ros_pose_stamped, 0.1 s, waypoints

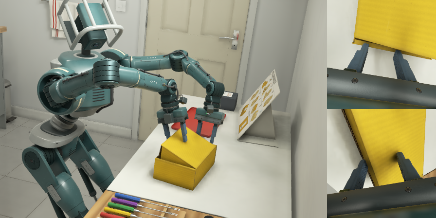R 487 -74 925, 31 -2 -95, 95 -6 31, 59. L 569 52 896, -1 -26 -97, -100 6 -1, 50. Base. Camera 930 -1521 1609, -31 88 -35, 93 36 9
right_pose: {position: {x: 0.4873, y: -0.0742, z: 0.9249}, orientation: {x: 0.722, y: 0.674, z: 0.106, w: 0.113}}
right_gripper: {position: 0.0585}
left_pose: {position: {x: 0.5686, y: 0.0516, z: 0.8958}, orientation: {x: 0.679, y: -0.722, z: 0.093, w: 0.093}}
left_gripper: {position: 0.0501}
base: {forward: 0.0000, left: 0.0000, turn_left: 0.000}

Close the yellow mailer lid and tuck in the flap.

right_pose: {position: {x: 0.4787, y: -0.0762, z: 0.9072}, orientation: {x: 0.726, y: 0.678, z: 0.076, w: 0.080}}
right_gripper: {position: 0.0699}
left_pose: {position: {x: 0.5690, y: 0.0517, z: 0.8939}, orientation: {x: 0.681, y: -0.720, z: 0.097, w: 0.090}}
left_gripper: {position: 0.0503}
base: {forward: -0.0004, left: 0.0002, turn_left: 0.000}
